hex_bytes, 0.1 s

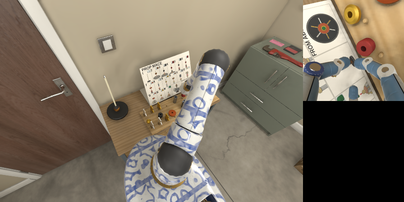R 242 790 667, 2 85 52, -52 46 -72, 38, tips 0 -15 146, 8 5 147, -48 28 147. Base. Head -29 54. Camera 867, 0 81 58, 100 0 0

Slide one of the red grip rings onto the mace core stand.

800800800800800800BAE800800800800800800800800800800800800800800
